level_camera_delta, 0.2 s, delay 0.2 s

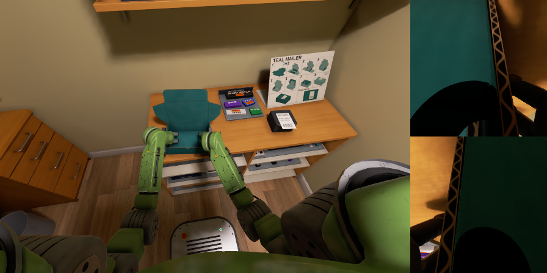R 22 706 488, -3 77 64, -100 0 -4, 9, tips 18 -14 127, 18 11 126, -18 8 127, -18 -14 128. L -201 705 479, -1 83 56, -100 0 -1, 5, tips 19 13 129, 18 -8 127, -18 -8 127, -18 14 128. Base. Camera 1484, 0 82 57, 100 0 0

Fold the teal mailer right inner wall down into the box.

R499506502502500499501t500499500i500501499m500501500r500499500 L501504499499500500501t500501500i500499500m500499500r500501500 B500500500
